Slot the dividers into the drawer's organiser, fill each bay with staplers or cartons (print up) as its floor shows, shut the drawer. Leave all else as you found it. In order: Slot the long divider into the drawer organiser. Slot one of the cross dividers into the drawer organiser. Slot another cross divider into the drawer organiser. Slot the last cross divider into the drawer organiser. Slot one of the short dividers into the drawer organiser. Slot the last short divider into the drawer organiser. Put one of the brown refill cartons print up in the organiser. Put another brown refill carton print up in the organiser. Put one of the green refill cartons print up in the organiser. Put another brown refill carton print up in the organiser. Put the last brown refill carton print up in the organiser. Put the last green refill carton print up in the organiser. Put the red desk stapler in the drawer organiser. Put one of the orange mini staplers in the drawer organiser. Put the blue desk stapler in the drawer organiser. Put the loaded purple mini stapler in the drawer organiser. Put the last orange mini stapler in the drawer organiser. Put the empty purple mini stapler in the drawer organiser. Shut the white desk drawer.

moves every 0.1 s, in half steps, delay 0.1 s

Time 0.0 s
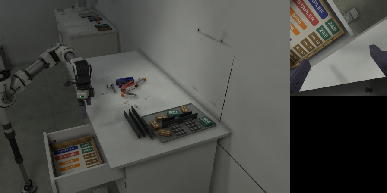C530 R426683529500600500499500600110e376635603

hold
R500496500
R500490500e500488500
R500478500e500478500
R500468500e500468500
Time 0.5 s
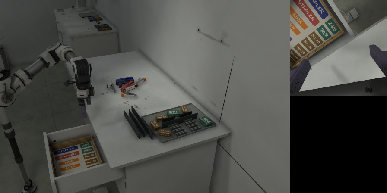C530 R426681529500600500499500600110e376634603

R500460500e500462500
R500450500e499454498
R500450500e499456498
R500460500e500462500
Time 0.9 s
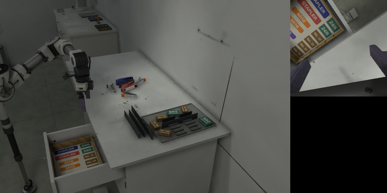C530 R426671529500600500499500600110e376626603

R500464500e500464500
R500464500e500464500
R500464500e500464500
R500466500e501464502
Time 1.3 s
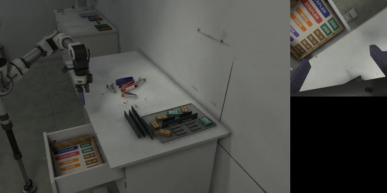C530 R426663529500600500499500600110e376618603

R500462500e501460502
R500458500e500456500
R500456500e500456500
R500456500e500456500
